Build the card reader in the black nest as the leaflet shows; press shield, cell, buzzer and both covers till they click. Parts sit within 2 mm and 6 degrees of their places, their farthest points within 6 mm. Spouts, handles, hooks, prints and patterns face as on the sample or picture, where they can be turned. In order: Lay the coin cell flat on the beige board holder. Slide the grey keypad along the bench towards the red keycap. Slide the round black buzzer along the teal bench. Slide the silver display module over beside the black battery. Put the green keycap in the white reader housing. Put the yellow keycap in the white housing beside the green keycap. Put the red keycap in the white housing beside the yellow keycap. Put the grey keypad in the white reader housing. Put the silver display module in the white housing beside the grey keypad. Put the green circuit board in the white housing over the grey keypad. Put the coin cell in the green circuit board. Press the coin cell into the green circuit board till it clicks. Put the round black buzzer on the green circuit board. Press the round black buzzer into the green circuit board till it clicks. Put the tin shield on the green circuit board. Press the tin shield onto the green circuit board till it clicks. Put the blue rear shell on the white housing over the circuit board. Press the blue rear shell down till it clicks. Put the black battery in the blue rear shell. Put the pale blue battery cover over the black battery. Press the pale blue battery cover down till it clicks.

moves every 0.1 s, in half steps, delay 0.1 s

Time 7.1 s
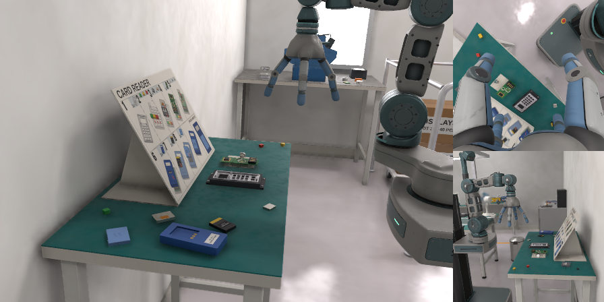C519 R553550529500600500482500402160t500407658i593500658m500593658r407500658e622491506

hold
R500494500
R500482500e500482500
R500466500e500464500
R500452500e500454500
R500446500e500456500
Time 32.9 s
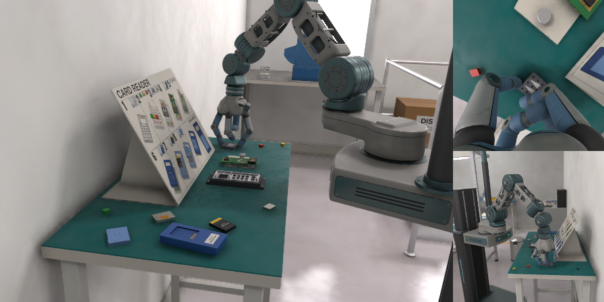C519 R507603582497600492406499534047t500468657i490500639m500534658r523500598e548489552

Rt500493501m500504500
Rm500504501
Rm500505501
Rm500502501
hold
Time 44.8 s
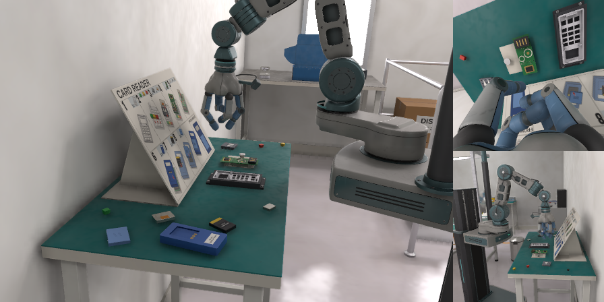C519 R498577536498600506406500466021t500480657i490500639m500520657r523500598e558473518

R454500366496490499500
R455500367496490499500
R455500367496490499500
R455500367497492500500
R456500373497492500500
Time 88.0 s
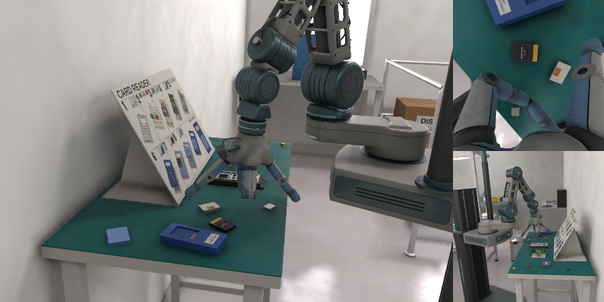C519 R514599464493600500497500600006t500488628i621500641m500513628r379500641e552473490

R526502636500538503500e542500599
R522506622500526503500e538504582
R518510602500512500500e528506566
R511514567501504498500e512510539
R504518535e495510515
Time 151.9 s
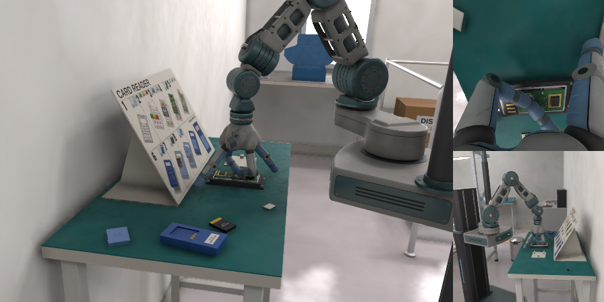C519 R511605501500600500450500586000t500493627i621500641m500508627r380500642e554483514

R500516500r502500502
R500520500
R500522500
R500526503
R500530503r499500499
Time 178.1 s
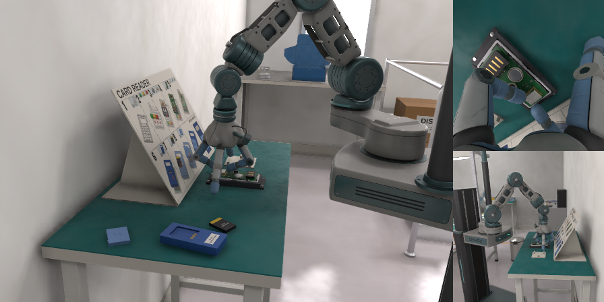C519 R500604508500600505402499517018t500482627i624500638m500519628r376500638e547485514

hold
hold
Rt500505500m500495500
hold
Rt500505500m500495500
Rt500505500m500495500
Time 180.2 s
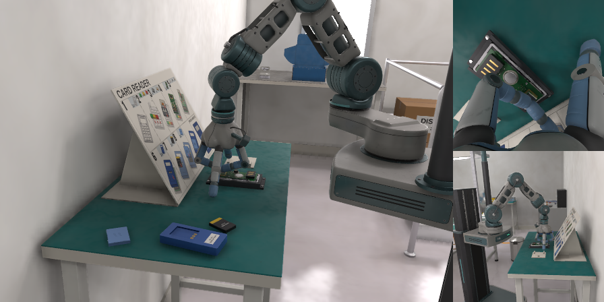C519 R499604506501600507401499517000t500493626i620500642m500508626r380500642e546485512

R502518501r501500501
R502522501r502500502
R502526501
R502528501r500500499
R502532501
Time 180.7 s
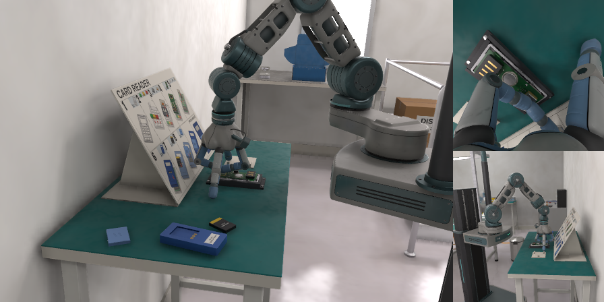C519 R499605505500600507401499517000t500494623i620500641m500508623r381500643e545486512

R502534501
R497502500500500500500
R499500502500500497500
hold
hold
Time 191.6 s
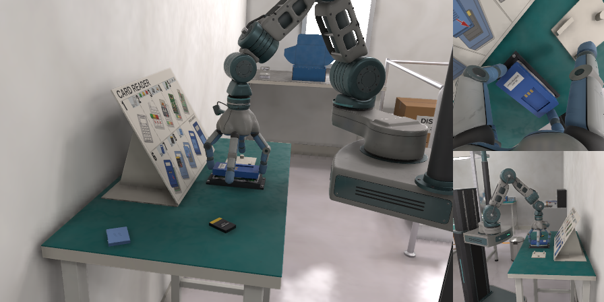C519 R509596504500600500599499483118t500433658i617500645m500570658r383500644e557479516

R500506500
R500506500
R500504500
R500502500
hold
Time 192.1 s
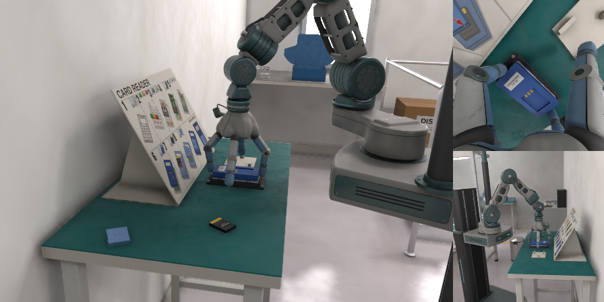C519 R509598504500600500598500483118t500433658i617500645m500570658r383500644e556479516

hold
Rt500502500m500497500
Rt500501500m500499500
Rt500498500m500502500
Rt500496500m500504500
Rt500496500m500504500
Rt500496500i501500499m500502500r499500499
Rt500497500i504500497r496500497
Ri506500495r495500495
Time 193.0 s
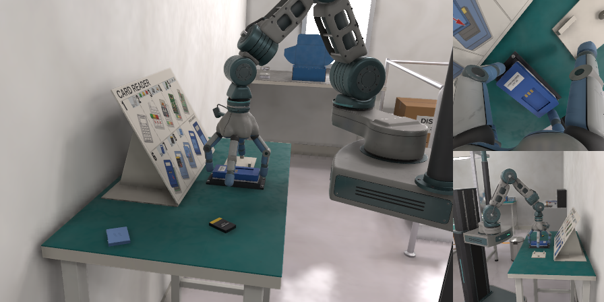C519 R509598504500600500599500483126t500428658i617500645m500574658r383500644e556479516

R500496500i506500495r495500495
R500488500t500499500r496500496
R500482500m500501500
R500482500i502500498
R500486500r499500499
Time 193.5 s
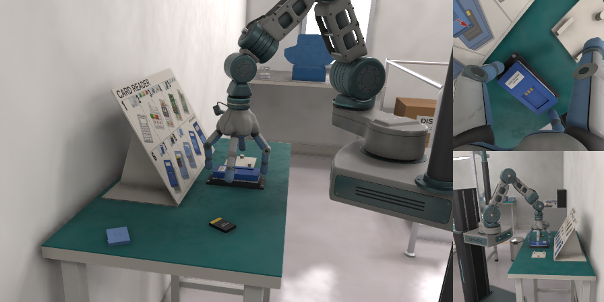C519 R509595504500600500599500483129t500426658i623500639m500574658r377500639e558478516

hold
hold
hold
Rt500510500m500490500
Rt500511500m500489500
Rt500511500m500489500
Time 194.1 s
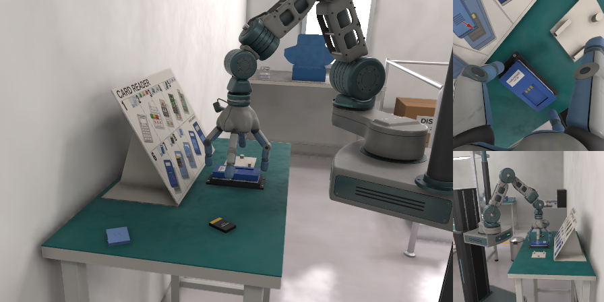C519 R509594504500600500599500483126t500428658i624500638m500573658r376500638e559478517

Rt500511500m500489500
Rt500504500m500495500
Rt500507499i499500501m500488499r502500502
Rt500503500i500500499m500497500r499500500
Rt500503500i500500499m500496500
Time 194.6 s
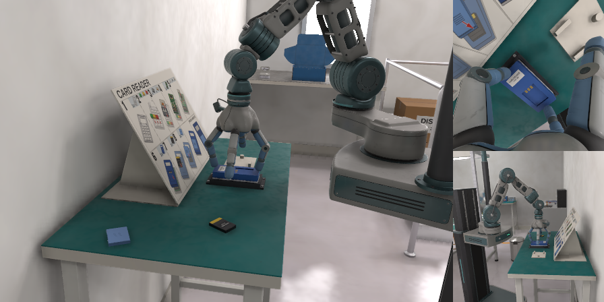C519 R509594504500600500599500483098t500442658i624500638m500559658r376500638e559478517

Rt500513498i498500502m500481497r502500502
Rt500501500i501500500m500499500r501500500
Rr500500499
R503500500r499500499
R503500500500498500500
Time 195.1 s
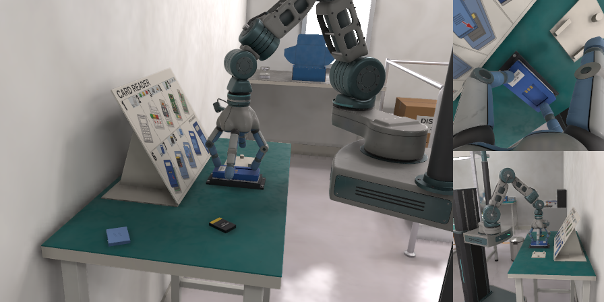C519 R509594504500600500599500483086t500447658i624500638m500552657r377500638e559478517

hold
R500504500
R500508500
R500510500
R500512500
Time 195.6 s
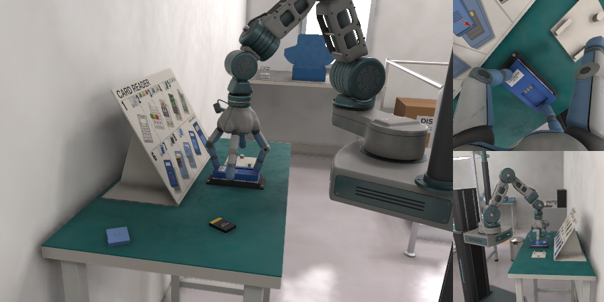C519 R509594504500600500599500484089t500446658i624500638m500554658r376500638e559478516

R500514500500500500500
R500520500t500499500
R500524500
R503528500
R503532500t500498501m500499501e487514497
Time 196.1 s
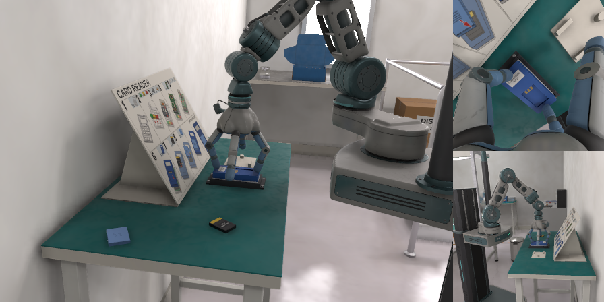C519 R509595504500600500599500483090t500447657i624500638m500555657r376500638e558478516

R497502500
R500502500t500497501
Rt500498501m500499501
R503502500m500500501
Rt500501500
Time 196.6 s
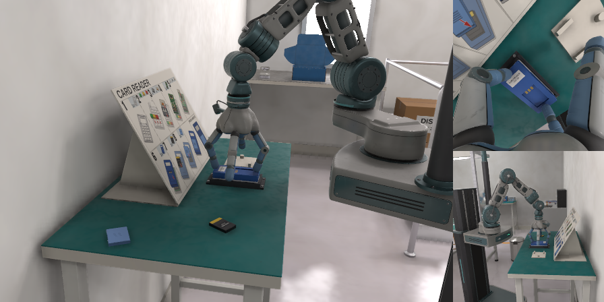C519 R509595504501600500599499484090t500444658i624500638m500553657r376500638e558479517

Rt500502500
R502502501m500502501
R503490500
R503478500t500502499
R502468501
R502468501m500499500
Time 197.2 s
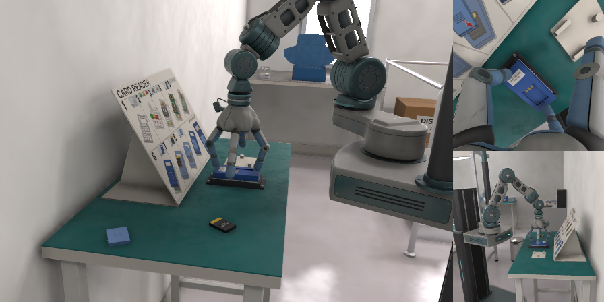C519 R510592504500600500599500484090t500446657i624500638m500555658r376500638e561477517

R500478500t500499500m500499499
hold
hold
hold
R501490493t500510498m500490496
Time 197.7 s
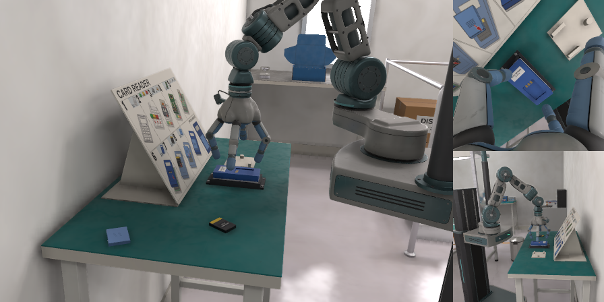C519 R510588504500600500599500484090t500445657i624500638m500554657r376500638e563476518

R500482482500504500500t500512494m500488492
R503488453500520500500t500512490m500489490
R505502426500540500500t500512477m500485473
R507514414500562500500t500512476m500487476
R506520416500580500500t500511482m500489482
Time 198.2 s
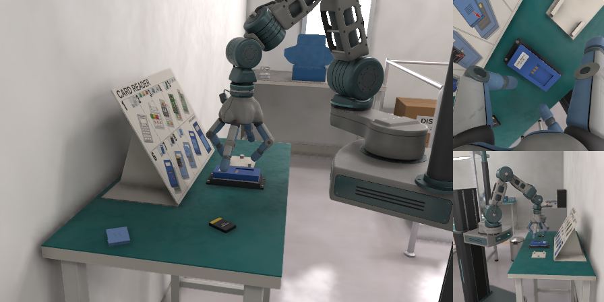C519 R510586492500600500593500464055t500463641i624500638m500537640r376500638e563476514

R503520419500590500500t500500499m500500499
R498522419500590500500t500504497i497500502m500493495r504500504
R492522420500590500500t500504496i499500501r501500501
R489522420499590502500t500511490i497500503m500485488r504500504
R484522420499590502500t500502499i502500499m500499500r498500498
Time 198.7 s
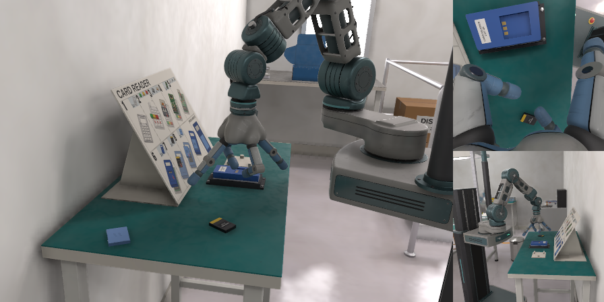C519 R510592470500600501537501407035t500472627i623500639m500526626r378500640e555478502

R478522421499590502500m500503502
R473522424498590499500
R471524426497586500500
R472526428499564502500
R475528437499540502500
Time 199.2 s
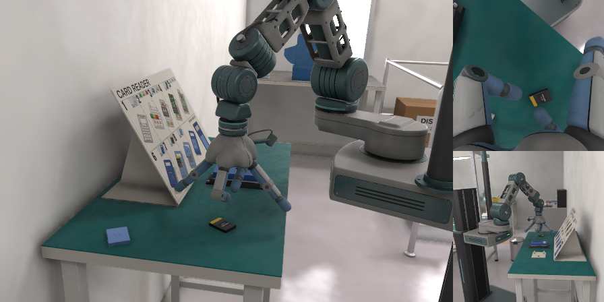C519 R504599450500600500459500409035t500473627i624500638m500527627r376500639e544484487

R483528459500518500500
R491524479
R498514493499500502500
hold
hold
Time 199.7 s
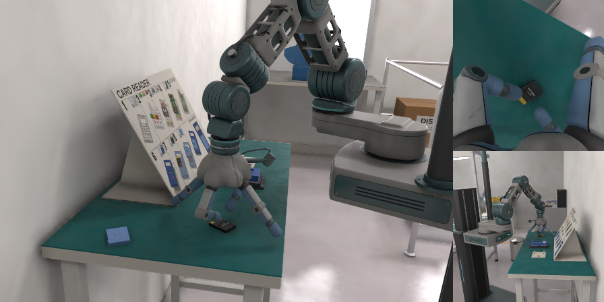C519 R501604442500600500448500415035t500473627i624500638m500527627r376500638e538489478

hold
R500500500
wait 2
R500508500
R500518500
R500526500
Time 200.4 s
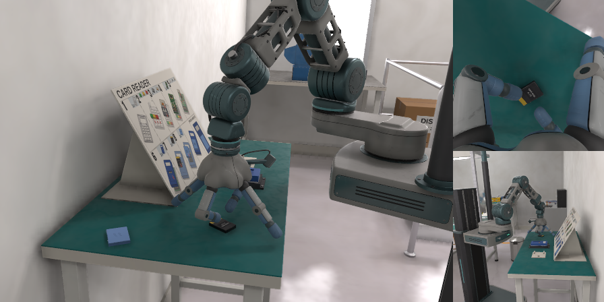C519 R501605442500600500448500414035t500473627i624500638m500527627r376500638e538490478

R500530500
R500524500
R500518500
hold
hold
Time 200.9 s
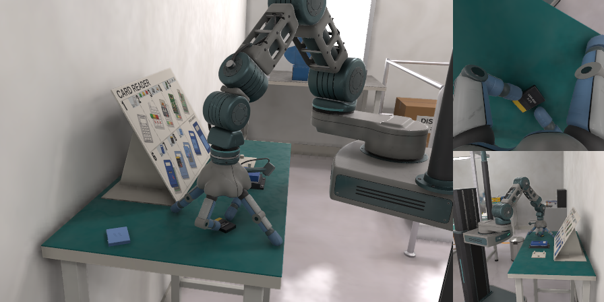C519 R500609442500600500448500414035t500473627i626500636m500527627r375500637e536492476

Rt500505500m500496500
hold
Rt500505500m500495500
Rt500505500m500495500
Rt500505500
Rt500501499i497500503m500499499r502500502
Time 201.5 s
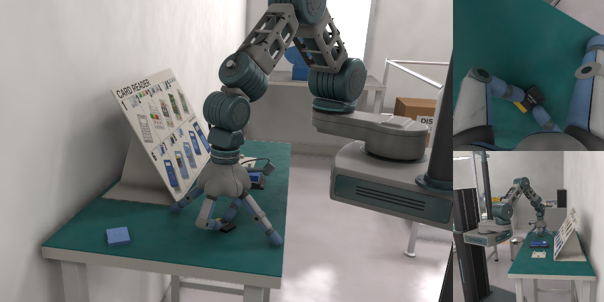C519 R500609442500600500448500414025t500479628i626500636m500523628r375500637e536492476

Ri496500504r504500504
Ri495500505r505500504
Rt500501499i494500505m500498499r505500505
hold
Ri494500506r506500506
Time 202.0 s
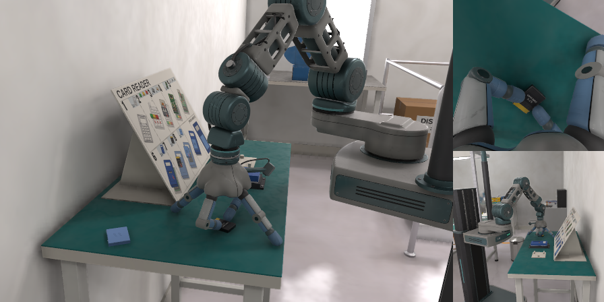C519 R500609442500600500448500414025t500479627i626500636m500523627r374500637e536492476

R500512500
R500496500
R502476501
R502448510500498500500
R506428524500494500500
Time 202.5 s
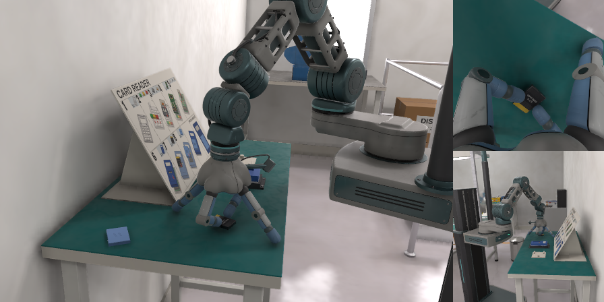C519 R501606442500600500449500414024t500479627i621500641m500523628r379500641e537491477

R513430553500488500500
R519446582501484498500
R524466610501480498500
R528482624501478498500
R532490632501476498500
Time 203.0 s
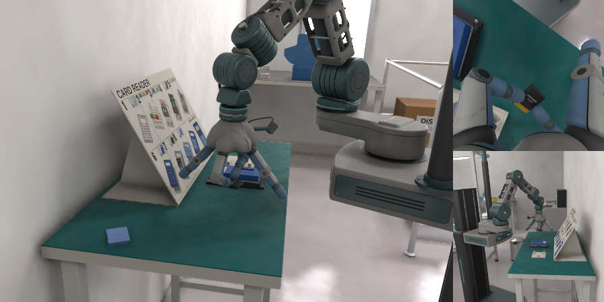C519 R505592462500600500461500408024t500479627i620500642m500523628r380500642e548480493

R532494635500476500500
R531496637500476500500
R530502628501478498500
R524522602501486498500e521504544
R515540568501492498500e498514524
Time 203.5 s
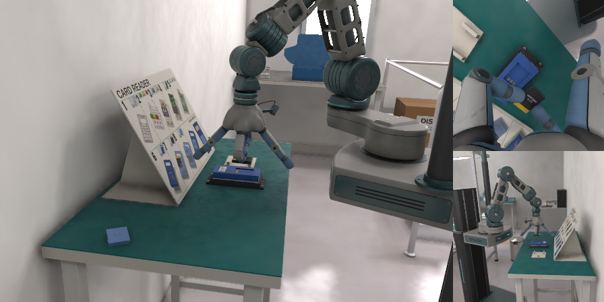C519 R513591497500600499481499402024t500479627i620500642m500523628r380500642e561475513

R507544535
R502536510
R500520500
hold
hold
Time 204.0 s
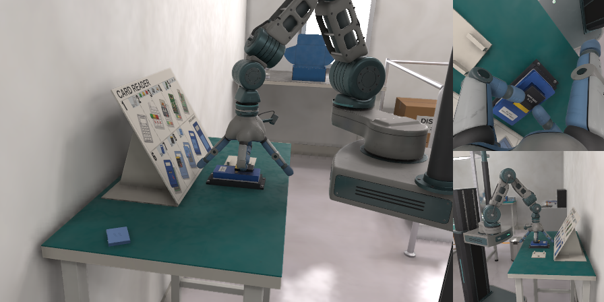C519 R515600503501600500483500401024t500479627i620500642m500523628r380500642e558478516

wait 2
R500500500
R502504501502502501500
R502506501
R500506500
R500506500
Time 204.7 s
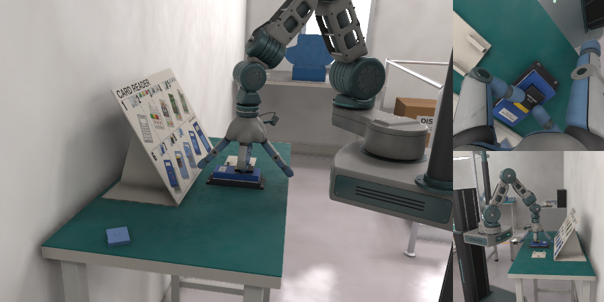C519 R515601503500600501483501402024t500479627i620500642m500523628r380500642e558478515

R500506500
hold
R500502500
hold
hold
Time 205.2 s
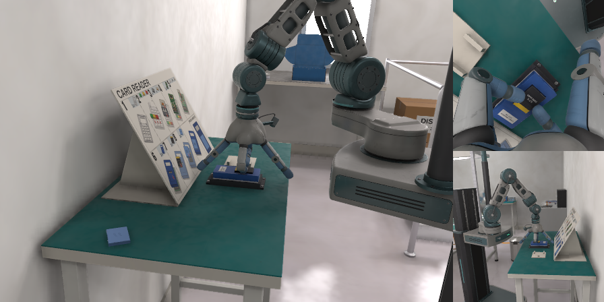C519 R515601503500600501482501402024t500479627i620500642m500523628r380500642e557479515

Rt500501500
Rm500499500
Rt500499500m500501500
Rt500497500m500503500
hold
Rt500497500i502500498m500502500r498500498
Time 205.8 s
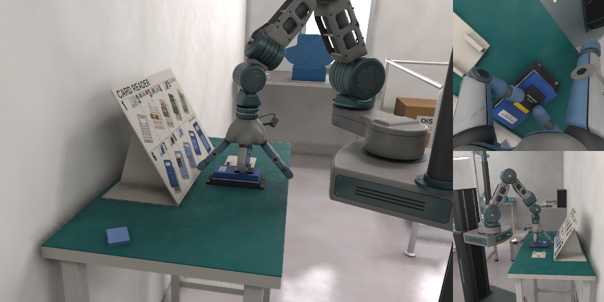C519 R515602503500600501482501402027t500477627i620500642m500524628r380500642e557479515

Ri503500497r497500497
R500494500r496500497
R500490500i503500498
R500492500r498500498
R500496500
